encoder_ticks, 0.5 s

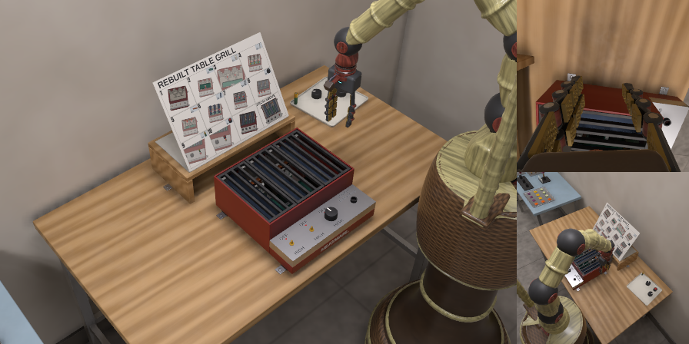R joints -10 4 37 101 1 38 95, 505 86 225, -1 1 -100, -100 -7 1, 53. Torso joints 293. Base. Camera -339 1401 1503, 48 -53 -70, -74 -67 0
1938,2095,2474,3196,2061,2479,3127,53,293,0,0,2048

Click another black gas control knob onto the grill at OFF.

2089,2223,2458,3071,2050,2489,2838,53,293,0,0,2048
